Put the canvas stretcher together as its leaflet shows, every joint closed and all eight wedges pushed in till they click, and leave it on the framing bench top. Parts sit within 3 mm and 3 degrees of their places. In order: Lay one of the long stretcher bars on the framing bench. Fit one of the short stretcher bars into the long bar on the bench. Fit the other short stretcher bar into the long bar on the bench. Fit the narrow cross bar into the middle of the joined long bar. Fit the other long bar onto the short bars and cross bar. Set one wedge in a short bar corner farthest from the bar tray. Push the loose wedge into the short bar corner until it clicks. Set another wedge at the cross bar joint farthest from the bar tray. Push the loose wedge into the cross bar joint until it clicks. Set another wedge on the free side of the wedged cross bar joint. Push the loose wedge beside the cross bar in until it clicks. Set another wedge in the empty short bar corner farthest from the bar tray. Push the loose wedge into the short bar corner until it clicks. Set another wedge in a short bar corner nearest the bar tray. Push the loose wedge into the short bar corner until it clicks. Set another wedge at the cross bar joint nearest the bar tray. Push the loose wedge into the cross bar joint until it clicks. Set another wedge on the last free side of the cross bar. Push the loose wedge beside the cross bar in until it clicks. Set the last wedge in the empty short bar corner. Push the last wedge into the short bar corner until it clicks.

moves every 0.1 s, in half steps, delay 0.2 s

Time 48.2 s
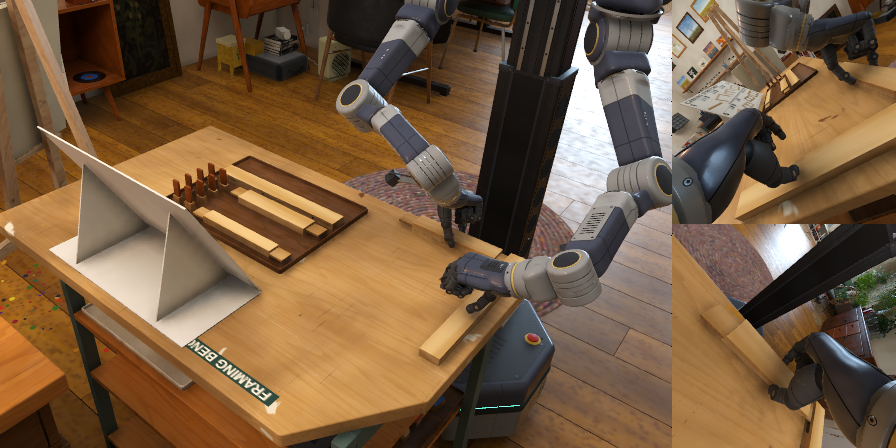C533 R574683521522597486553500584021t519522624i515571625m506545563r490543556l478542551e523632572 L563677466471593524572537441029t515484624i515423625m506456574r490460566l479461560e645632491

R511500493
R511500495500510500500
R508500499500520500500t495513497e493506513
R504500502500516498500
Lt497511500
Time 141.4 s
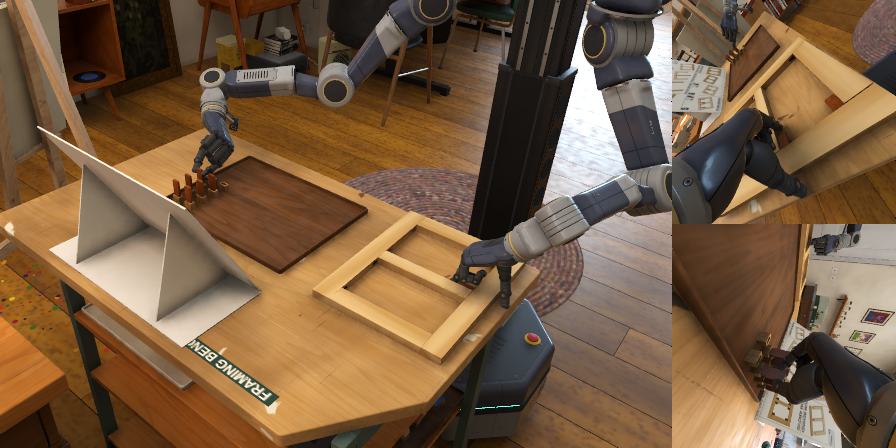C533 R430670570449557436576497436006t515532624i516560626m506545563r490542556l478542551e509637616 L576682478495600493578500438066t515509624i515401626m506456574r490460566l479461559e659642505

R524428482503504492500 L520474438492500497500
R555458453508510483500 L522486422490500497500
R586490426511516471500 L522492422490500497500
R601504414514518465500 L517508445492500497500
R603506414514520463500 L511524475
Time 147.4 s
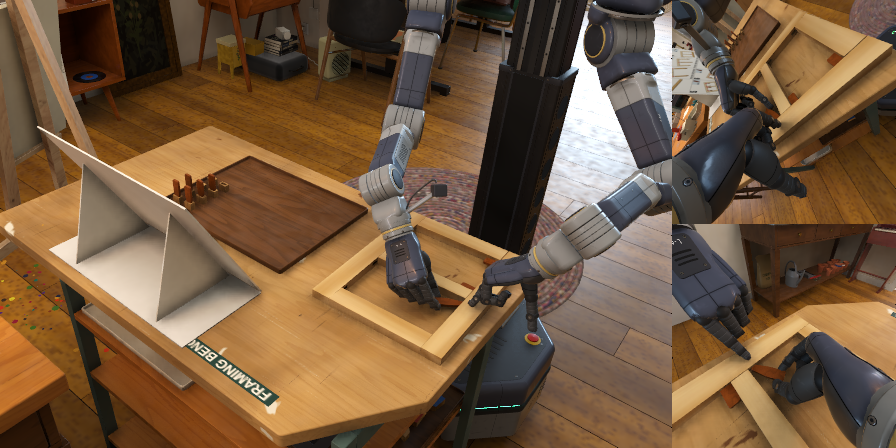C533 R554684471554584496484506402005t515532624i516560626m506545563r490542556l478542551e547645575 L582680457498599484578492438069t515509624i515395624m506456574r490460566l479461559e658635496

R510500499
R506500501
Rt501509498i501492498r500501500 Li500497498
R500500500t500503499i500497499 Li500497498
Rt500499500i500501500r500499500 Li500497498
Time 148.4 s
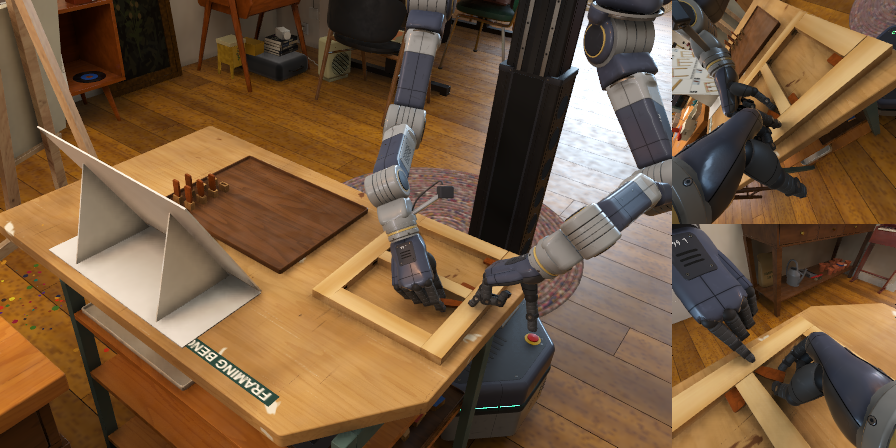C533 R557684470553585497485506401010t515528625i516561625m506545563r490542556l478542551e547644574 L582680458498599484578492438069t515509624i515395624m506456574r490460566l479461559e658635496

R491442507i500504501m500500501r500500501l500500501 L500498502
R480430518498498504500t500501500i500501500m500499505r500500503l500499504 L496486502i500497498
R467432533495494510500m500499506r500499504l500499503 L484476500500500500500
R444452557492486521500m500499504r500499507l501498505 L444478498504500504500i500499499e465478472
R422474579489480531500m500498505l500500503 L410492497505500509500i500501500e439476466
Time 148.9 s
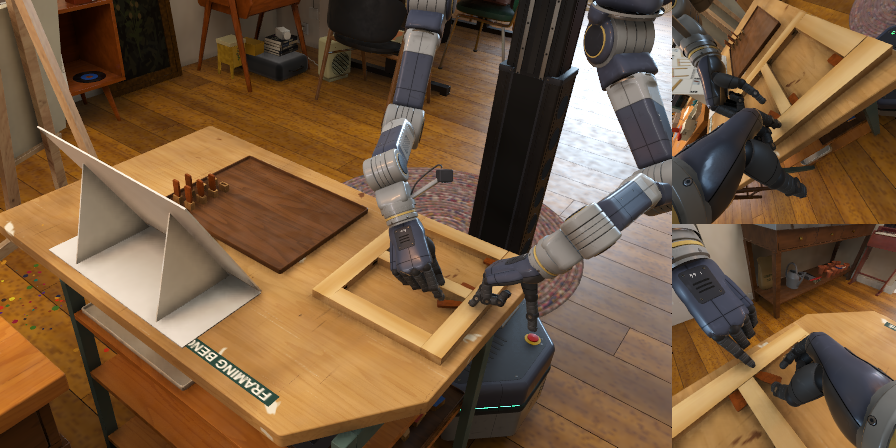C533 R553673472551586496485505401013t515527625i516566626m507544566r490542558l478541553e545645576 L581678457498599484578492438068t515509624i515396624m506456574r490460566l479461559e657634495

R411488590486478535500r500500504l500500503 L416512498503500506500
R408492593486478535500m500499504l500500502 L443528502504500504500i500499500
R410492594486476537500r500500502l501499503 L479534508
R412492594484476537500m500501502l501499502 L503532514
R412492594484476537500 L516520522498500502500
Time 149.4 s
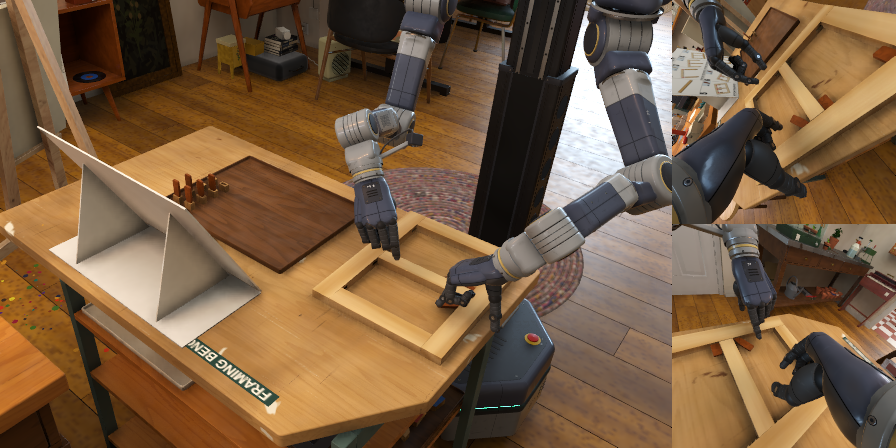C533 R530667493525597492503491400012t515527625i516566625m507542572r490541565l478540558e542651590 L563680457493599489578498438066t515509624i515400625m506456574r490460566l479461559e645631491

R410494594486476537500 L519506528
R408494593486476537500m500501501 L519500532
R408496595484478537500 L517498528
R408496595484478537500 L512498517
R408496593486478537500 L505500509
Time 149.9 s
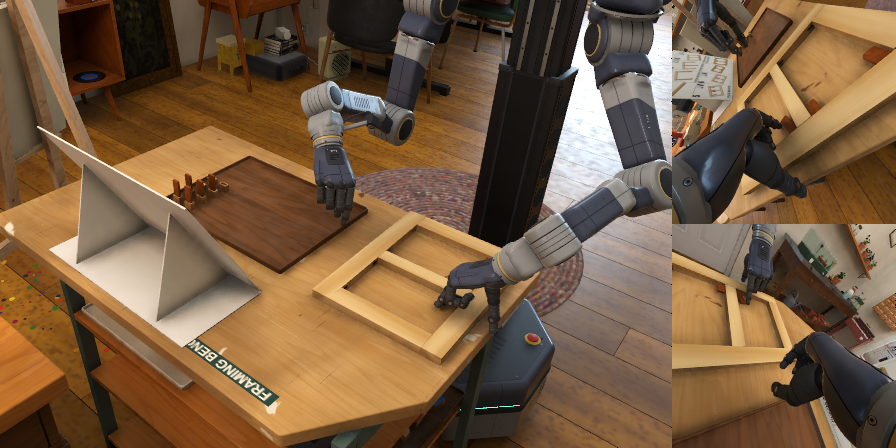C533 R505665518493598479530482406012t515527625i516566625m507543574r490541566l479539560e543655603 L568684463493599488578498438067t515509624i515398625m506456574r490460566l479461559e651636496

R408494593486478537500
R410496594486478537500
R408496593486478539500 L502498502
R408496593486476539500
R408496593486476537500
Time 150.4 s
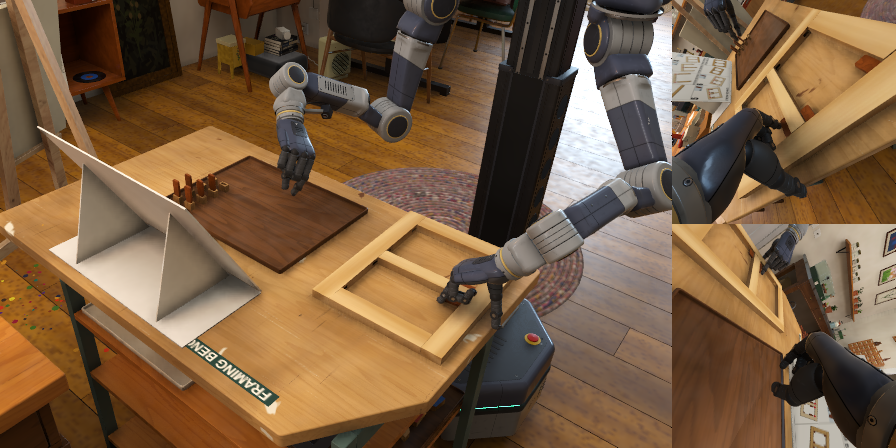C533 R478664542467586461554484417012t515527625i516566625m507543574r490541566l479539560e540655608 L568684464493599488578498438067t515509624i515398625m506456574r490460566l479461559e652637497

R408498593484478537500 Li501499500
R409498591484478537500
R411500584486480535500
R430510553491486525500
R450524517496492516500
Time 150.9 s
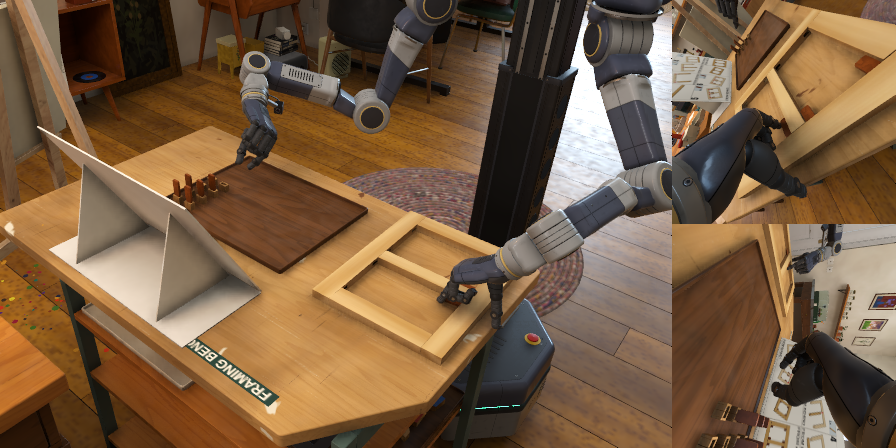C533 R452662566451565441574494433012t515527625i516566625m507543574r490541566l479539560e525649613 L569684464493599488578498438068t515509624i515397625m506456574r490460566l479461559e652637497

R467534489499496508500
R478534478
R490522483 Li502499500
R497508494
R500500498
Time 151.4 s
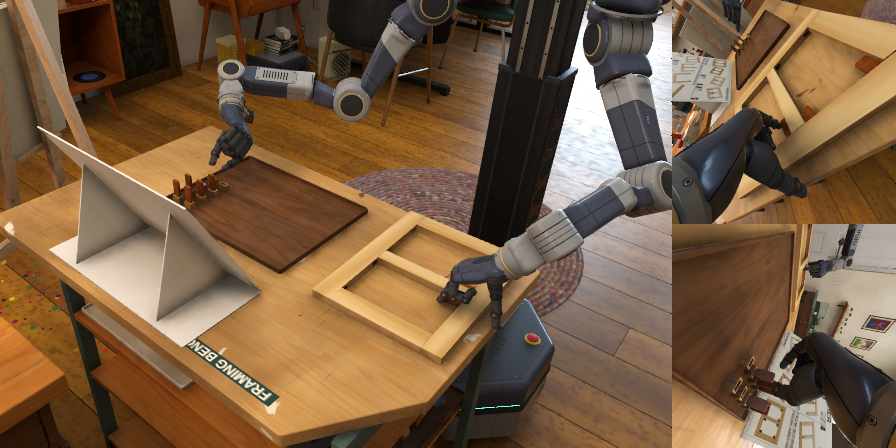C533 R441670567449557436578500438012t515527625i516566625m507543574r490541566l479539560e518645613 L568684464493599488578498438068t515509624i515397625m506456574r490460566l479461559e652637497

Li501500500
hold
hold
hold
hold
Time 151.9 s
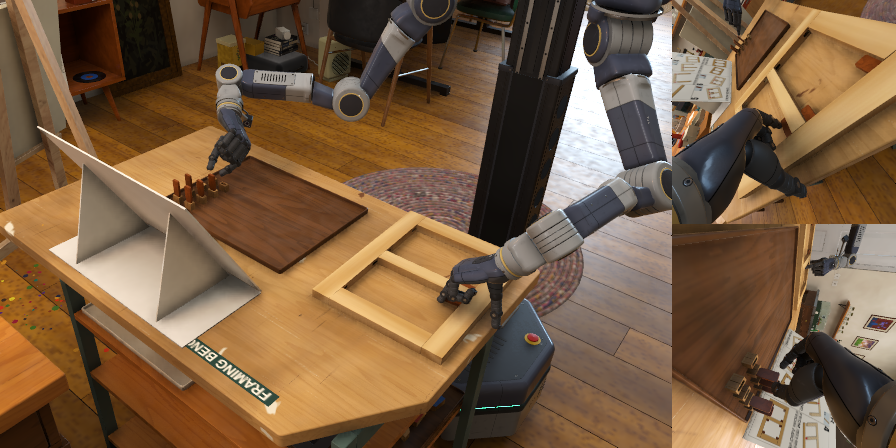C533 R440670567449557436578500437012t515527625i516566625m507543574r490541566l479539560e518645613 L568684464493599488578498438068t515509624i516398625m506456574r490460566l479461559e652637497

hold
R504498500
Li500499500
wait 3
R496502496498502498500 L494498503
R493506489496504496500 L483498506
R489510487496504496500 L480500516
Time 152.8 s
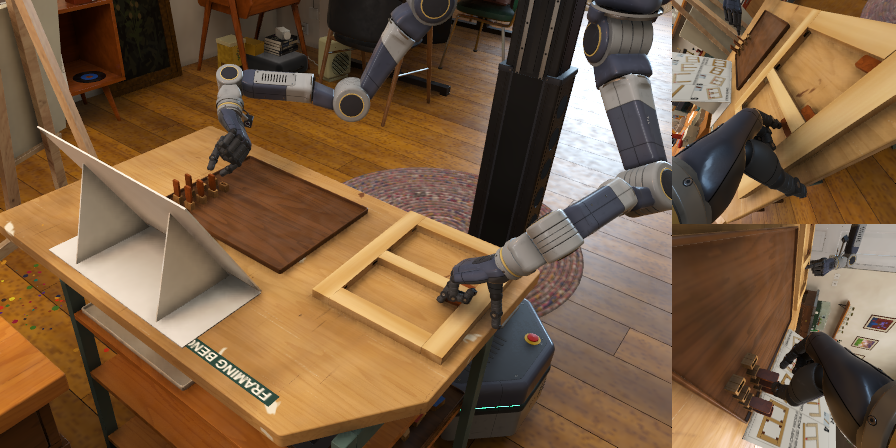C533 R440671566449557436578499437012t515527625i516566625m507543574r490541566l479539560e518645613 L568684465493599488578498438068t515509624i515397625m506456574r490460566l479461559e651637497

R489510487 L484500524i500501500e496500500
R495508491 L499500528
R498502496t500505500i500496500 L514498521t500493501i500503501
Rt500506500i500495500 L517500514500500500500t500486501i500511501
R502498500t500506500i500495500 L512500503t500489501i500514501
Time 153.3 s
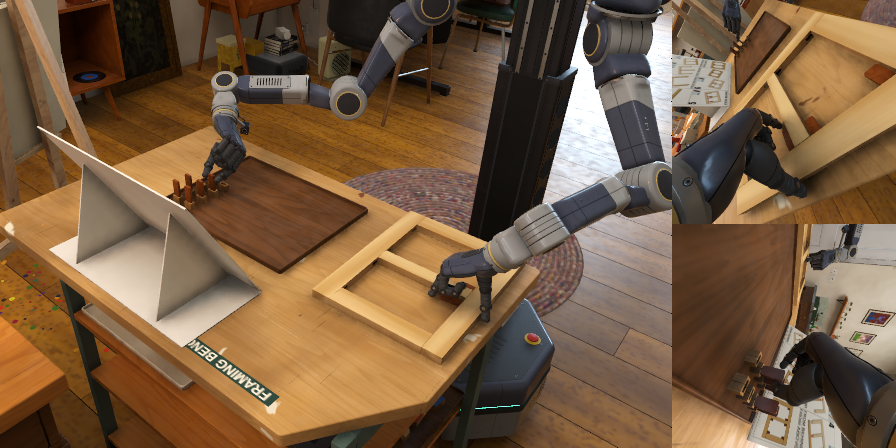C533 R438673563449558436577497436011t515528625i516565626m507543574r490541566l479539560e516644612 L566684470493599488578498438066t515508624i515398625m506456574r490460566l479461559e652638498

Rt500502499i500498499 L508498499t500503500
Rt500505498i500494498m500500499r500500499l500500499 L506498497t500494501i500503501r500499499
Rt501510497i501490497m500500497r500500497l500500497 Lt501476499i501518500m500500497r500500497l500499498
Rt501512497i502489497l501500497 L504498498502500502500t502459495i502532496l501500497
Rt501511497m500500497r500500497 Lt502462493i503535494m500500497r500500497l501499497
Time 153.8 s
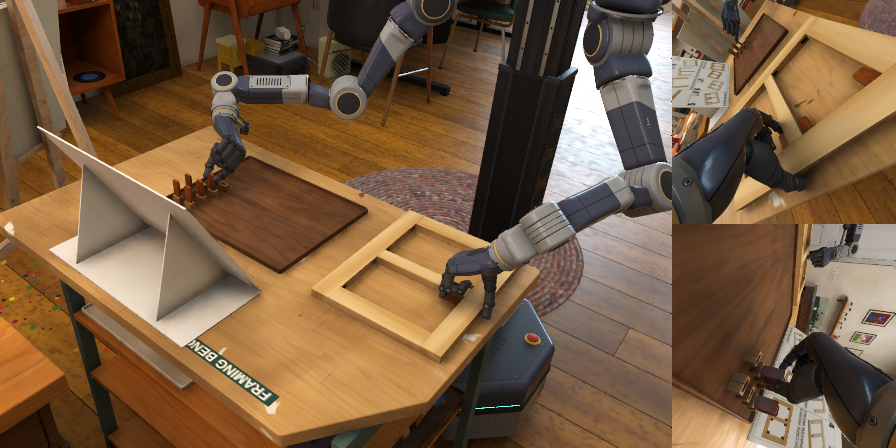C533 R438673563449558436577497436005t515532624i515561625m507544573r490541565l479539558e516643612 L567684470493599488578498438046t515495626i515413627m506456573r490460565l479461559e653638499

Rm500500497r499500497l501501497 L502498500502500502500t502463493i503537493m500500497r500500497l501499497
Rm500500497 Li503537492m500500497r500500497
Rm500500497r500500497l500500498 Lm500500497r500500497l500500498
Rm500500497r500501497l500500498 L502498502t502463493m500500497r500499497l500500498
Lt502471496i502528496r500500498
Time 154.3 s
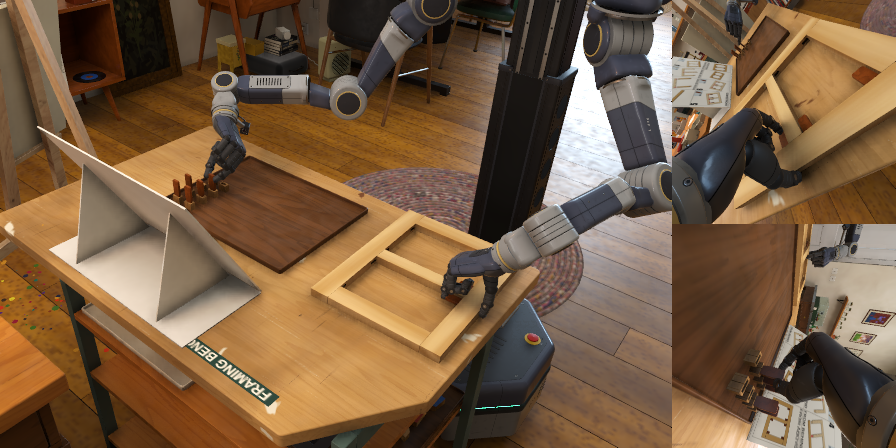C533 R438673563449558436577497436004t515533624i516561625m507544568r490540561l479540554e516644612 L568684470491599489578500438042t515492625i516414626m506456568r490460560l479460554e653639499

Rm500500497r500501497l500501498 Lt500490500i500509500m500500501r500500501l501500500
Lt500501500i500499500l500500501
Rm500500497r500501498 Lt500502500i500498500
Rm500501498l500501499 Lt500503500i500497500l500500501
Lt500503500i500496500
Lt500513499i500488499m500500503r500500502l500500502
Li500489499m500500505r500499503l500500503
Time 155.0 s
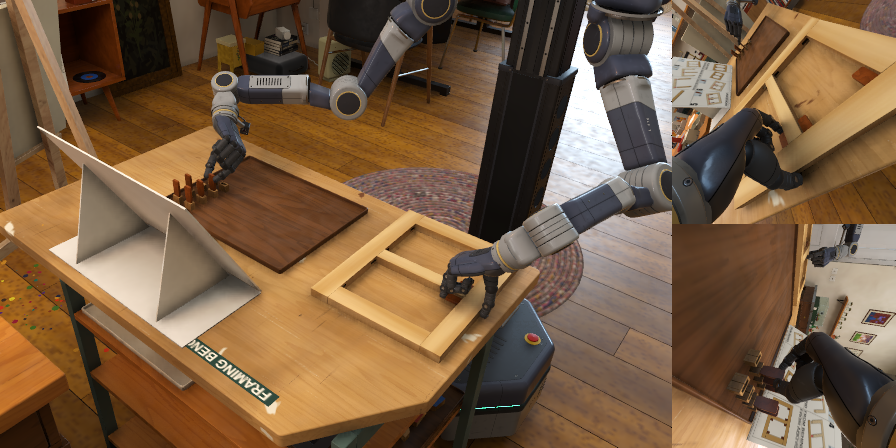C533 R438673563449558436577497436005t515533624i516561625m507545563r490542556l478541551e516644612 L568684470491599489578500438049t515496625i515410626m506456568r490460560l478460555e653639499

Lt500509499i500492499r500500504
Lm500500503r500500503
Li500499500r500500502l500500501
Lm500500501r500500502
Ll501500501
L500500502
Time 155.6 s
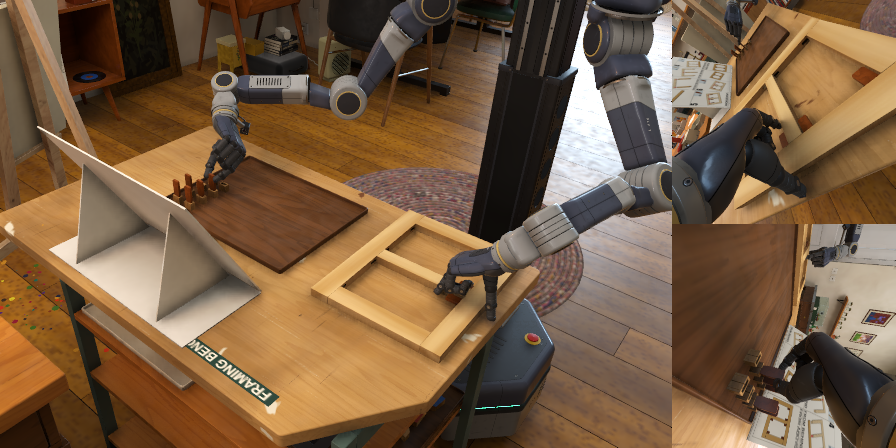C533 R438673563449558436577497436005t515533624i516561625m507545563r490542556l478542551e516643612 L568684470491599489578500438067t515509624i515397625m506456574r490460566l478460558e653639499

hold
Ll500501501
L502498502
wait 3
R502462500 L501470492
R504426500 L500444476496500502500
R509416495500502498500 L500452444492500501500
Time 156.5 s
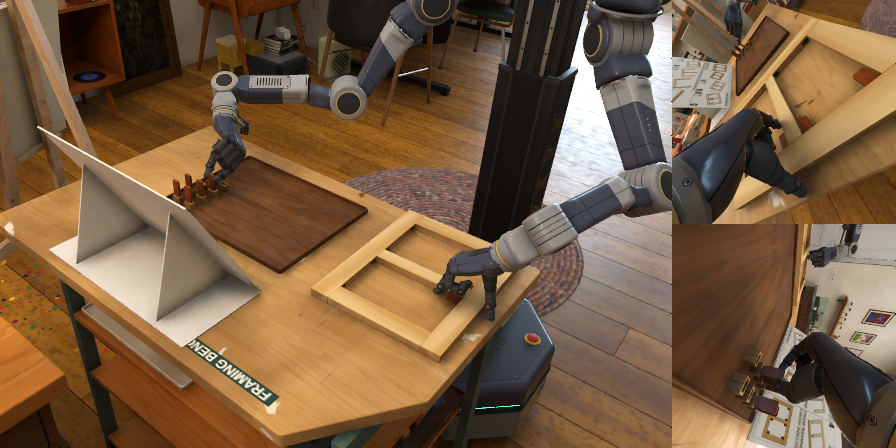C533 R438672563449558436577496436005t515533624i516561625m507545563r490542556l478542551e516643612 L567683470492599489578500438067t515509624i515397625m506456574r490460566l478461559e653638498

R520430484499508492500 L498478415490500499500
R547460456496520480500 L496490401488500499500
R573488429493530465500 L496494401486500501500e466452458
R589504416492536457500 L498506419488500501500
R595508415492540455500 L499518446492500501500
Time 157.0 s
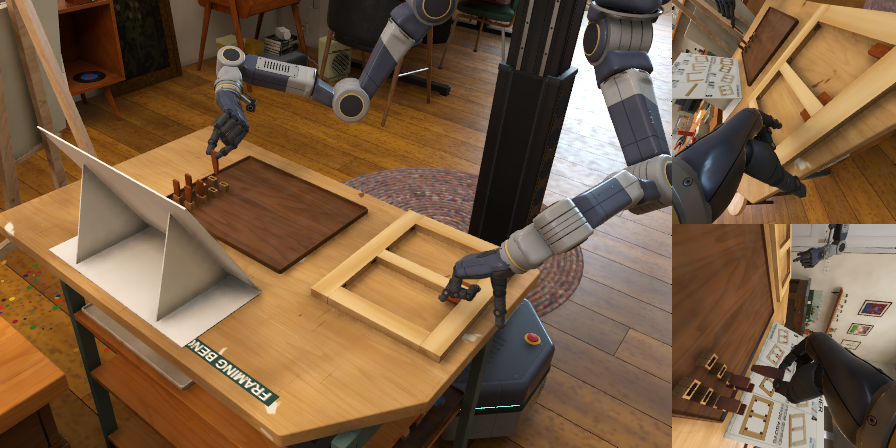C533 R445656557449563441568488428005t515533624i516561625m507545563r490542556l478542551e524648608 L566675450492598481578495438067t515509624i515397625m506456574r490460566l478461559e647627488

R595508415494540455500 L500522476
R593508413492538455500 L501520494
R591510413492540455500 L502512502498500500500
R591510415492540455500
R593510415492540455500
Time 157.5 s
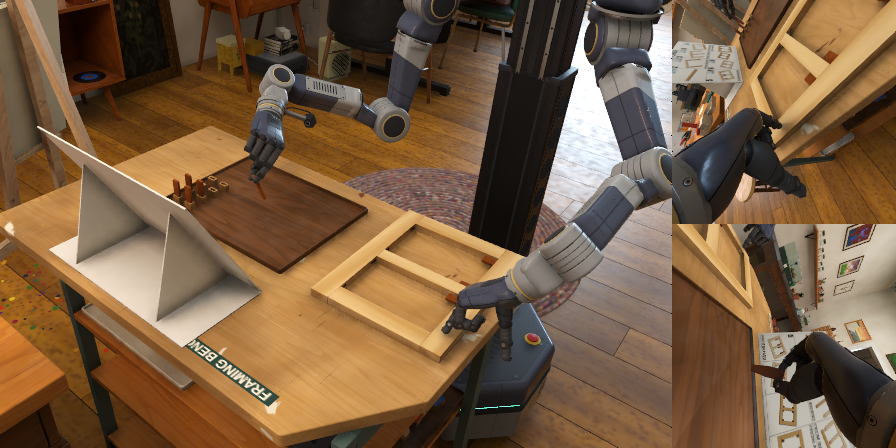C533 R470659533460579454527463411005t515533624i516561625m507545563r490542556l478542551e547656607 L566679439491597477578492438067t515509624i515397625m506456574r490460566l478461559e643625486

R591510415492540455500
R591510417492540455500 L500500502
R591510417492540455500
R591512417492540455500
R589510414492540455500
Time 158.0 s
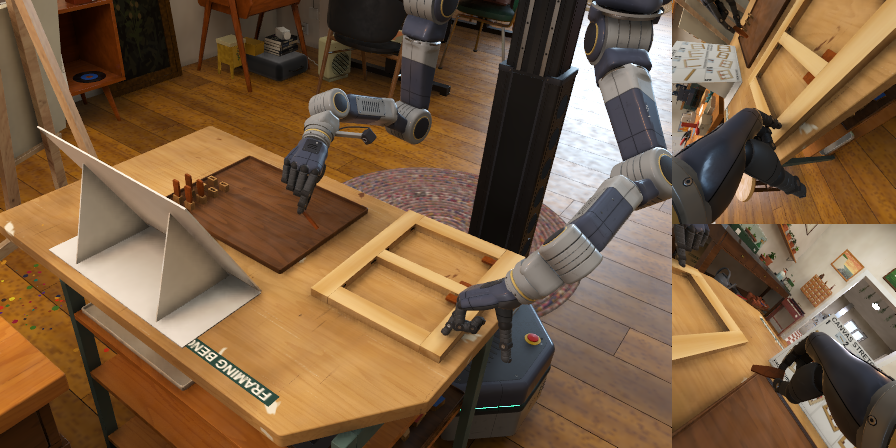C533 R496663510480590461476457413005t515533624i516561625m507545563r490542556l478542551e555658608 L566680439491597476578492438067t515509624i515397625m506456574r490460566l478461559e643625486

R589510416492540455500t502511497r499501499
R588512418492542455500
R588512418494542455500
R588512418495540453500
R586512418493540453500
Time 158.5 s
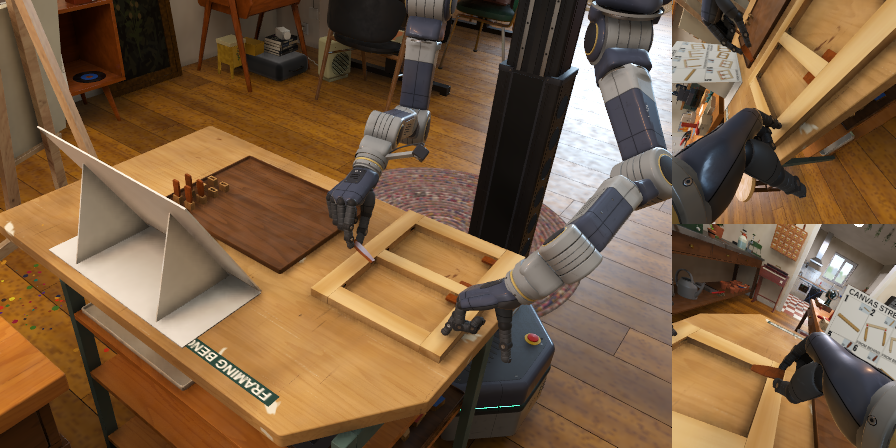C533 R521666487504591459431473433005t516533624i516561625m507545563r490543556l478542551e555655596 L566680439491597476578492438067t515509624i515397625m506456574r490460566l478461559e643625486

R584514422492538457500 Li501501500
R562526440495530467500
R538542462496520480500
R514552481497510490500
R499554494 Li501502501
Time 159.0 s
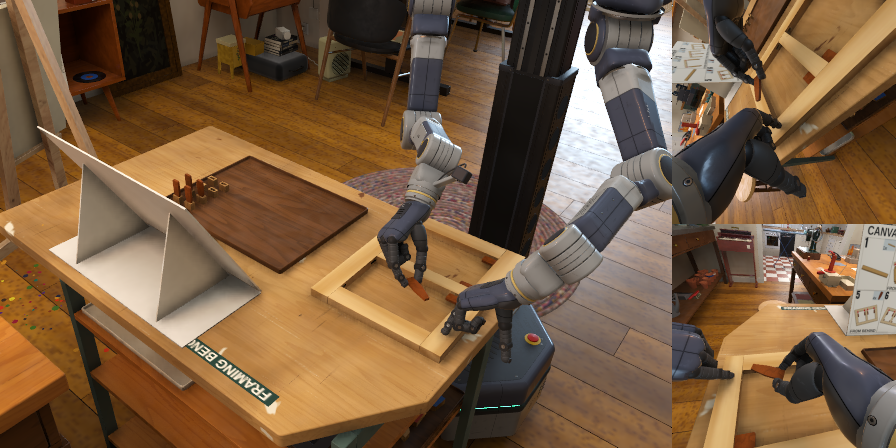C533 R543672467521584451408500460005t516533624i516561625m507545563r490543556l478542551e559649580 L566680439491597476578492438068t515509624i515396624m506456574r490460566l478461559e643625486

R494542499
R498526502
R500510504 Li501502501
hold
hold
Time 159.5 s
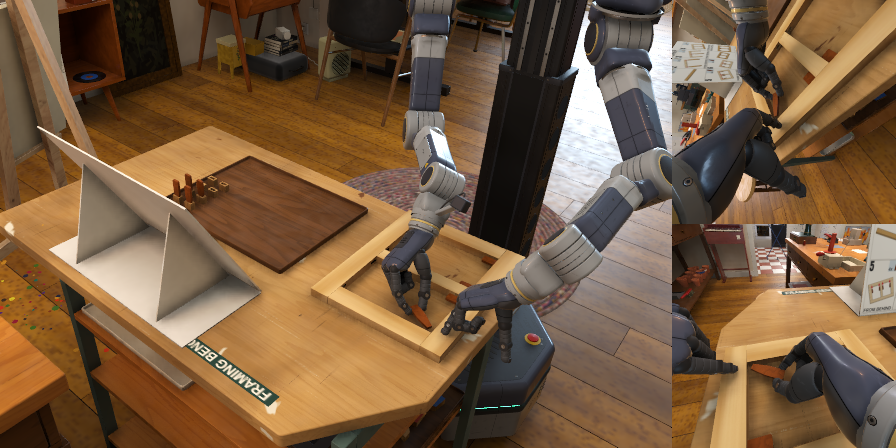C533 R544683465523583449407502462005t516533624i516561625m507545563r490543556l478542551e559649580 L566680439491597476578492438067t515509624i515397624m506456574r490460566l478461559e643625486

R500498502
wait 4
R498498504
hold
hold
hold
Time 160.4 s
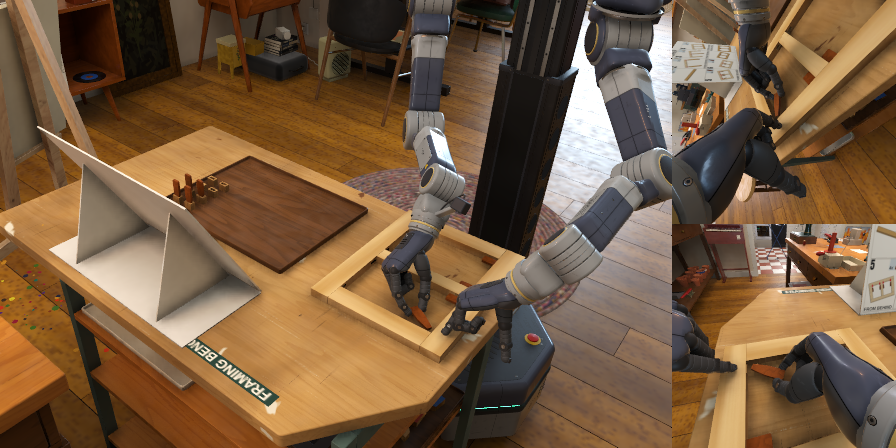C533 R543683465522583449407502462005t516533624i516561625m507545563r490543556l478542551e559650580 L566680439491597476578492438067t515509624i515397625m506456574r490460566l478461559e643625486

R502502496502500498500
R505504492
R507502491502500500500
R509500493
hold
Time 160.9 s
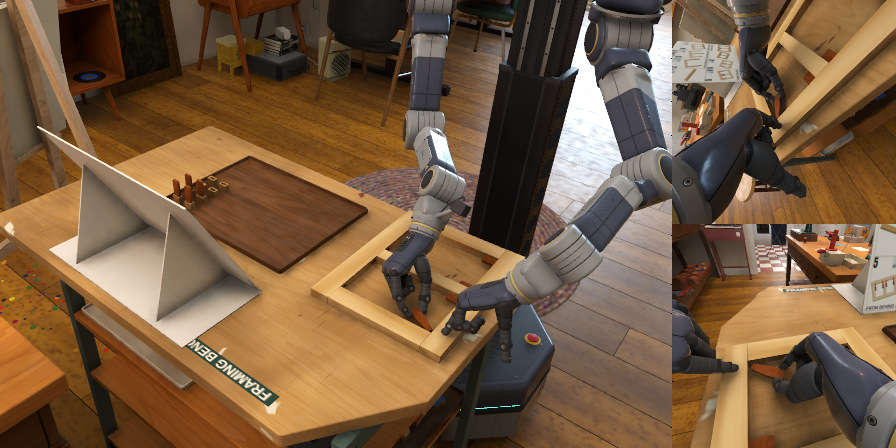C533 R544684463523584450407503462005t516533624i516561625m507545563r490543556l478542551e559648578 L566680439491597476578492438067t515509624i515398625m506456574r490460566l478461559e643625486

hold
R500498502
hold
hold
hold
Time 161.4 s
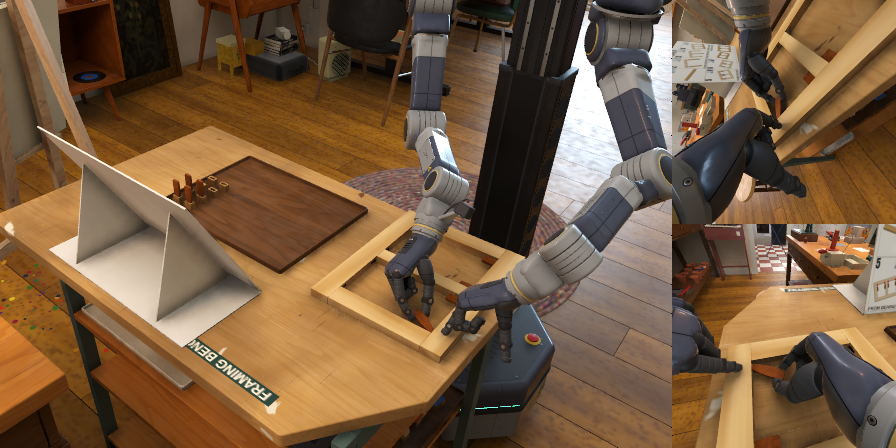C533 R545684462523584451407503462005t516533624i516561625m507545563r490543556l478542551e559648577 L566680439491597476578492438067t515509624i515398625m506456574r490460566l478461559e643625486

R504498496
R507498493502500500500
R509498493
R507498495
R504498498
Rt500508498i501492498
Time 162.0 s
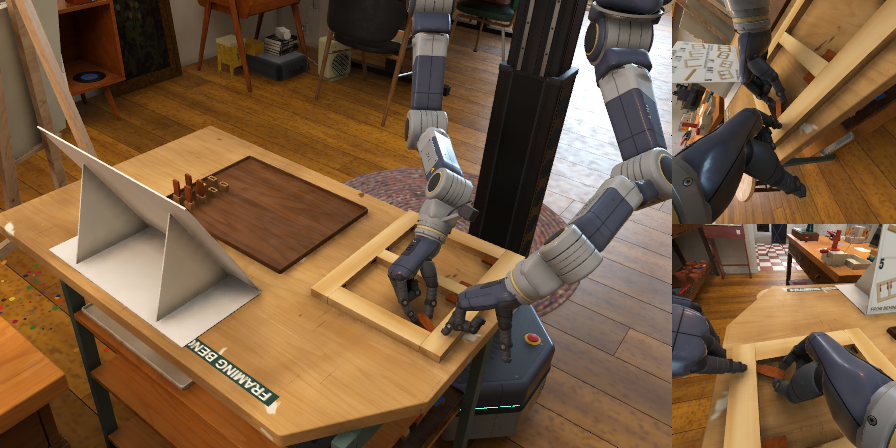C533 R547684461523584452407503462005t516533624i516561625m507545563r490543556l478542551e560647575 L566680439491597476578492438067t515509624i515398625m506456574r490460566l478461559e643625486

Rt500503499i500497499
Rt500499500i500501500
R502498502t501498500i500502500
Rt501497500i500503500
hold
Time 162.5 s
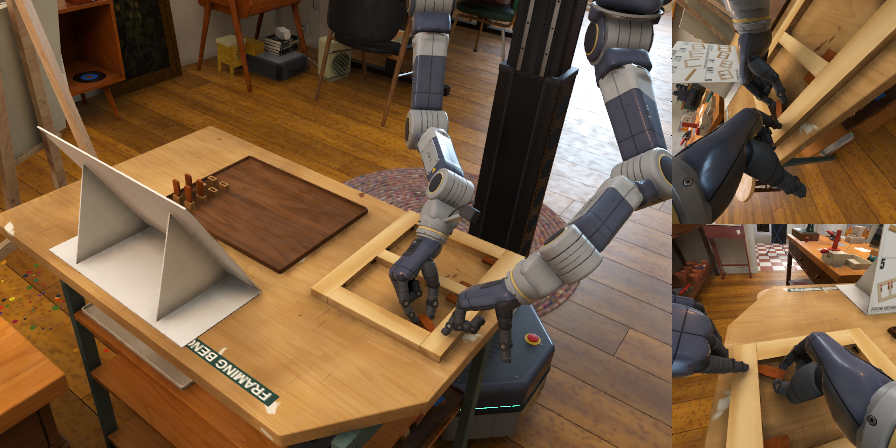C533 R547684460523584451407503462007t515532624i516563625m507545563r490543556l478542551e560647575 L566680439491597476578492438067t515509624i515398625m506456574r490460566l478461559e643625486

R500494504t500497500i500501500m500500502r500499501l500499501
R497472506m500499506r500499502
R495444508t499499500r500498506l501498505 L500498504
R493424509m499500503r500499504l501499504 L499488506
R491416511i499500500m499498504r501498504l501498504 L498476518500500500500
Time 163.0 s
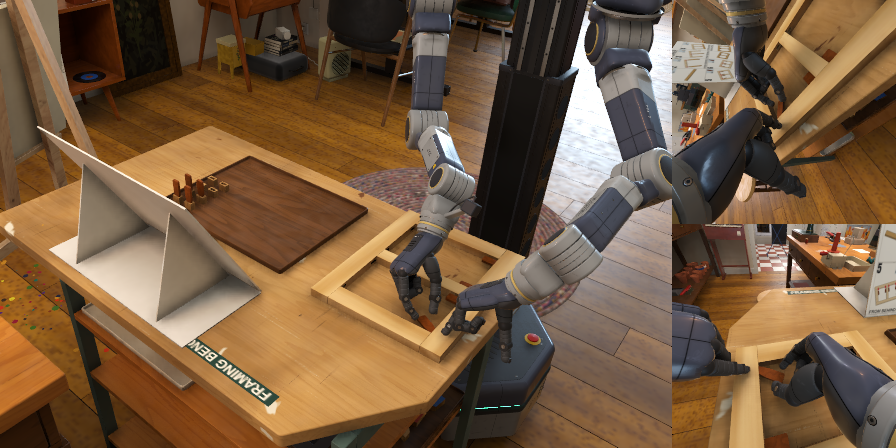C533 R547678461523584451407503462011t516528624i516565625m507544568r490541558l478540553e560647575 L566679439491597476578492438067t515509624i515398625m506456574r490460566l478461559e643625486

R484422519500496502500m500499504r501498503l501499503 L492478556502500504500i500499500
R473434533501492506500r500499503 L487492591505500507500
R450462563505482511500m500500502 L486510585505500507500
R429486589507474515500m500501502r500500502l500500501 L489526555504500504500
R418500600506470517500r500501502l500500501 L490534523e499512510
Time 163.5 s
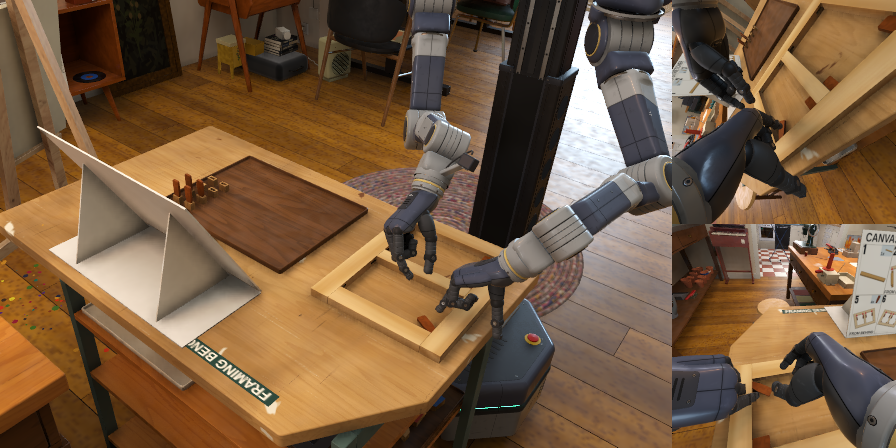C533 R540660469522586454410500456011t515528624i515565625m507543572r490539564l479538558e557648577 L564677454487597479578497438066t515509624i516399625m506456574r490460566l478461559e649633492

R418502602506470519500 L488534499
R419500603506470519500l500501501 L483520484
R419500603506468519500 L478504478
R419500603508468519500 L476498476
R419500603508470519500 L478498480
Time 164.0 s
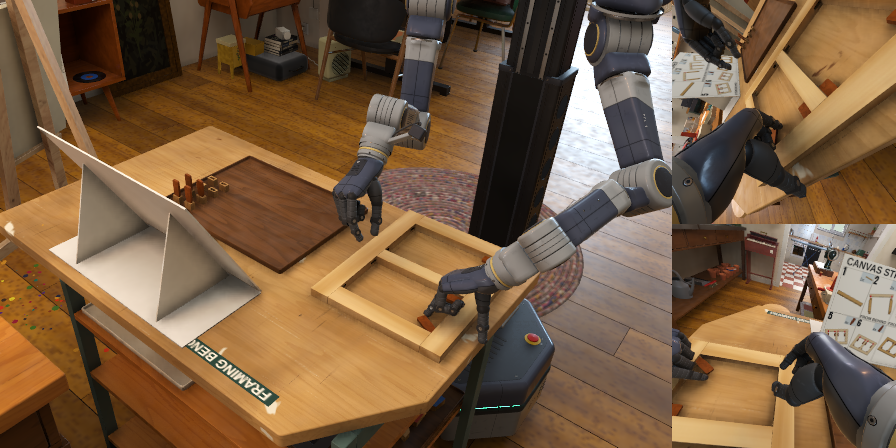C533 R517660497518592465427489433011t515528624i515565625m507543574r490540566l479539559e553655596 L559684454487597480578498438066t515509624i516399625m506456574r490460566l478461559e645633492

R418502602506470519500 L487498489
R419502603506468519500 L496498498
R419500605508468519500 L500498500
R419500603508470519500 Li499499499
R419502603508470519500
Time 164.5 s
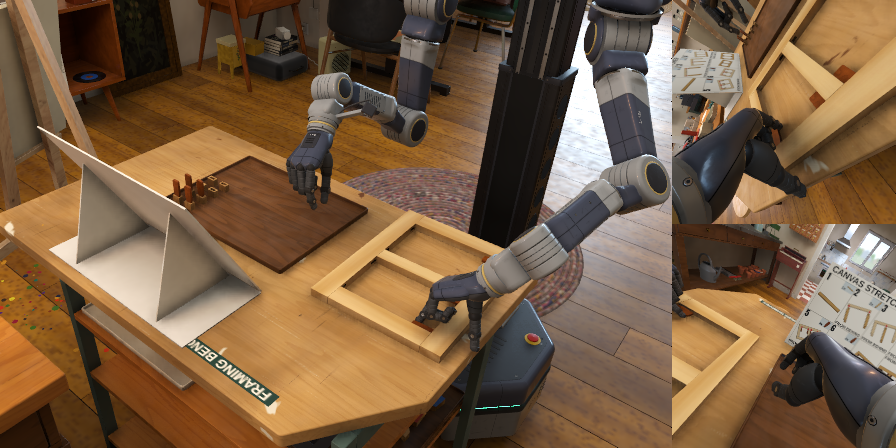C533 R494661525510596475452483414011t515528624i515565625m507543574r490540566l479539560e550657603 L556684451487597480578498438066t515509624i516399625m506456574r490460566l478461559e641630490

R419500603508468519500 Li499498499
R419500603506468519500
R421500603506470519500 Li499495498
R421502603508470519500 Li499494498
R419502603508470519500
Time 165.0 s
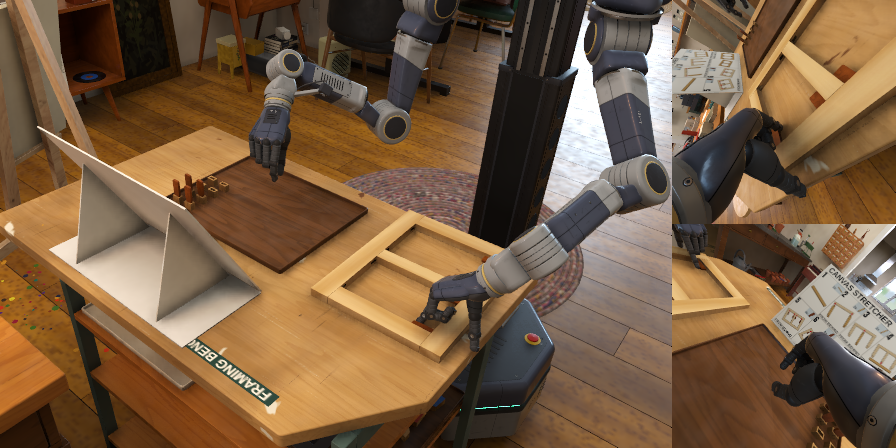C533 R472661553499598482481482403011t515528624i515565625m507543574r490540566l479539560e538654602 L556684451487597480578498438065t515509624i515401626m506456574r490460566l478461559e641630490

R419500603508470519500 Li499494498
R421500605508470519500 Li500495498
R421500605508470519500
R421500603508470519500 Li500498499
R421500603508468519500
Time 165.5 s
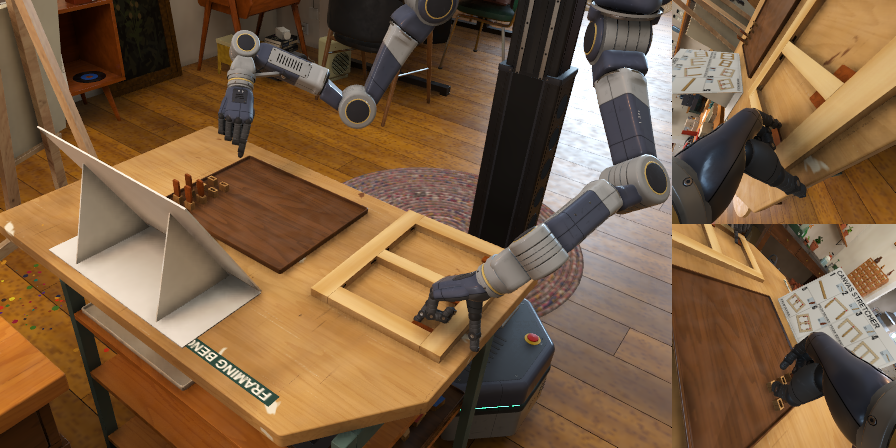C533 R449662581487598486512488401011t515528624i515565625m507543574r490540566l479539560e517644608 L556684451487597480578498438067t515509624i515397624m506456574r490460566l478461559e641630490

R423500603508470519500
R428500595506472519500
R433502588506474519500
R453500564505482513500
R483498528
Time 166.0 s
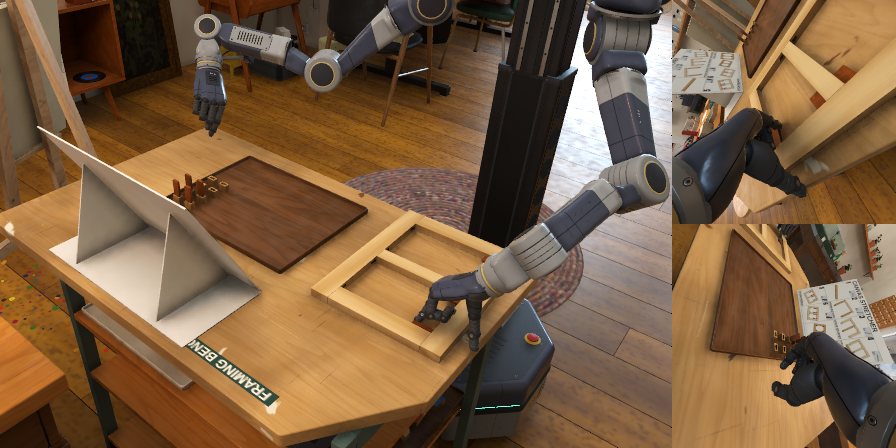C533 R427662607474596487539498408011t515528624i515565625m507543574r490540566l479539560e499625623 L556684451487597480578498438067t515509624i515398625m506456574r490460566l478461559e641630490

R500498502502498502500 Li499496498
hold
hold
hold
hold
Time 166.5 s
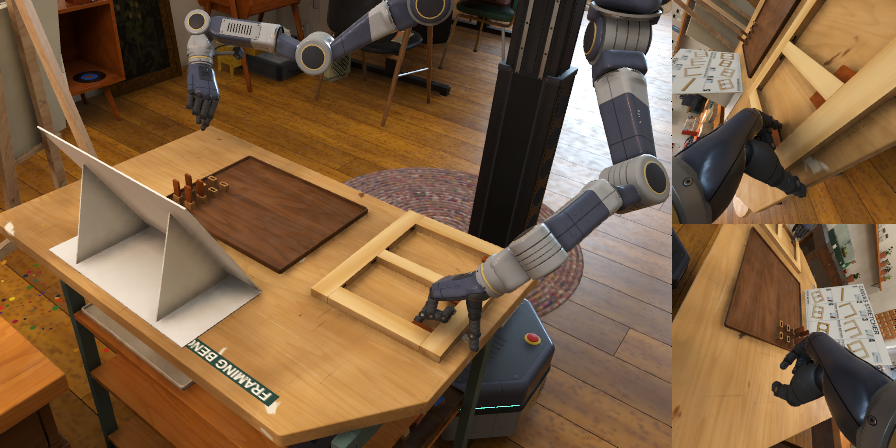C533 R424662611472595487543500410011t515528624i515565625m507543574r490540566l479539560e497621625 L556684451487597480578498438067t515509624i515398625m506456574r490460566l478461559e641630490

R506500499
hold
R504498498
Li499495498
Li499494497
L502498502
L501498510i500495497
L496498516i500495497
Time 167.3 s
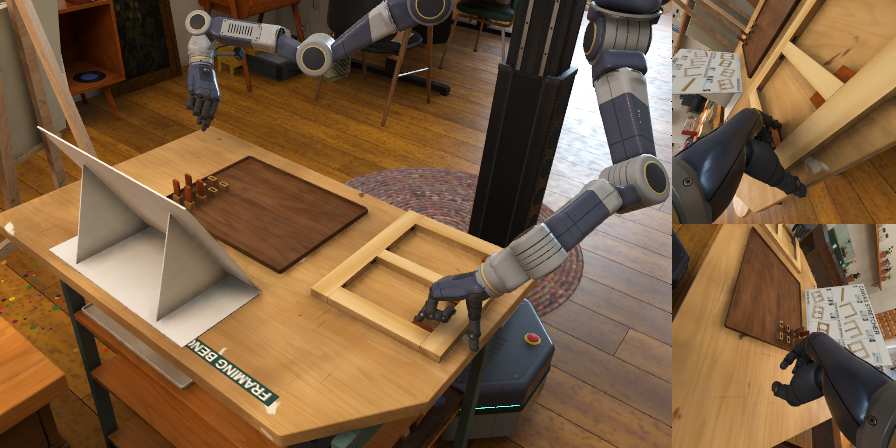C533 R425663610472595487543500410011t515528624i515565625m507543574r490540566l479539560e497621625 L556684451487597480578498438067t515509624i515397624m506456574r490460566l478461559e641630490

L486500517i500498499
L477500512i500501500
L476500500
L483500488t500494500i500504500
L493500487t500487500i500509500
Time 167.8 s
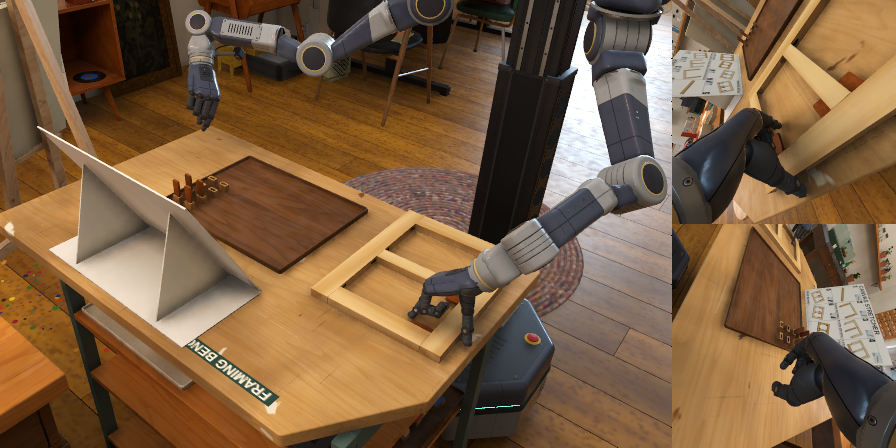C533 R425663610472595487543500410011t515528624i515565625m507543574r490540566l479539560e497621625 L552684454487597480578498438066t515509624i515400625m506456574r490460566l478461559e638630490

L501498490t500498500
L505498494t500504500
Li501508499
L504498498t500494500i500502500
L504498498t500478501i501513500m500500498r500500498l501500498
